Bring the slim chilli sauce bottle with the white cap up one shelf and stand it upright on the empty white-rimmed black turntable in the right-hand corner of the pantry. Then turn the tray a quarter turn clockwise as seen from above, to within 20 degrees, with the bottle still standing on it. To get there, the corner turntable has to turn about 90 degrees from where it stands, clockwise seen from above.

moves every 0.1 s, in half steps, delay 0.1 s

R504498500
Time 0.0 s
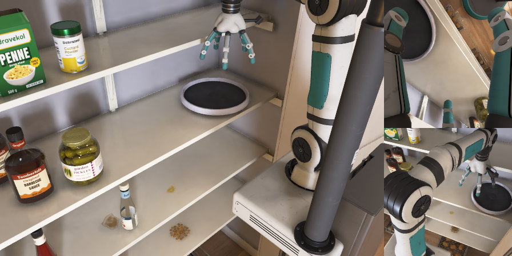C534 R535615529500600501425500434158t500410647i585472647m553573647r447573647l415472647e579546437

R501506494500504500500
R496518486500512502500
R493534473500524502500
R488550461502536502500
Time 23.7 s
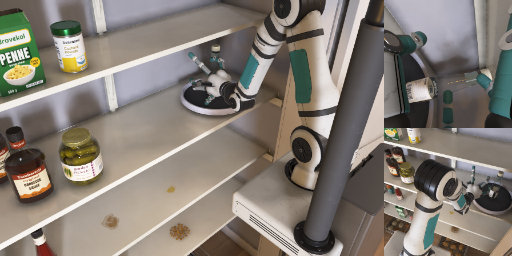C534 R517644557454502589584469544105t500439646i610464632m535549646r464549647l382461624e568553458

R514488462474498487500l501501502
R514494460472498487500l501501501
R514494462472498487500
R514492462472498485500
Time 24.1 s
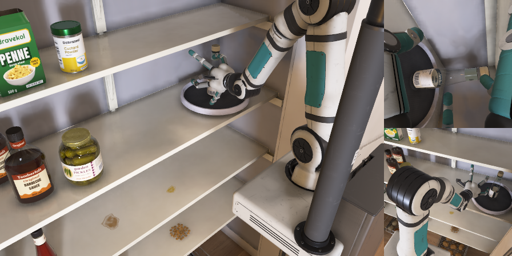C534 R520642548455526585580471552114t500435646i611464631m538552646r462552647l387463629e579546436

R514494462472498485500
R514494462472498485500
R514494466474498487500
R513494470477498489500
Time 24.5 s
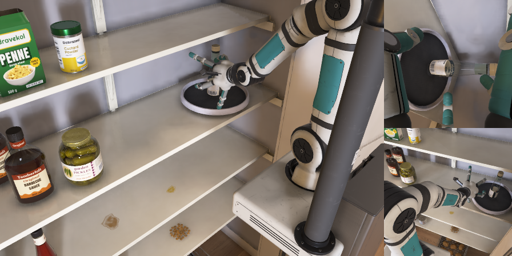C534 R523641539458547577576473558114t500435646i611464631m538552646r462552647l387464629e587545422

R509496477483500490500
R506498485489500493500
R503498494494500497500
hold
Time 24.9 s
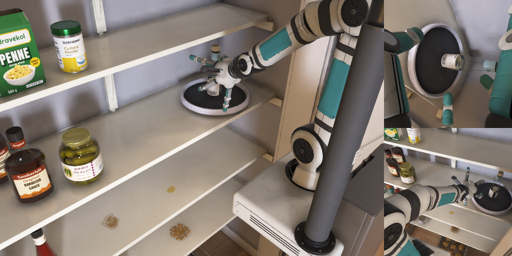C534 R524641534460558571575475562114t500435646i611464631m538552646r462552647l387464629e589546417

hold
hold
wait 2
R502502502
R500502504
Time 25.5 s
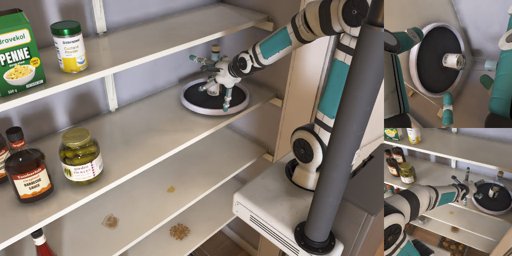C534 R525641534461559571575475562114t500435646i611464631m538552646r462552647l387464629e590546417

hold
hold
hold
hold
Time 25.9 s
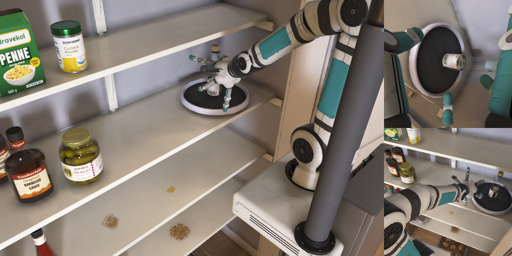C534 R524641535461559571575475562114t500435646i611464631m538552646r462552647l387464629e589546418

hold
hold
hold
hold
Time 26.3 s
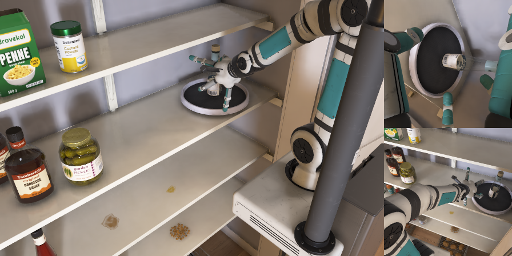C534 R524641535461559571575475562114t500435646i611464631m538552646r462552647l387464629e589546418

hold
hold
hold
hold
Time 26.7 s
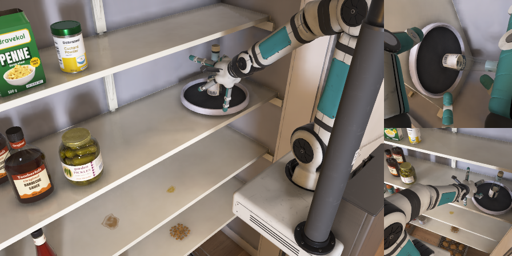C534 R524641535461559571575475562114t500435646i611464631m538552646r462552647l387464629e589546418

done
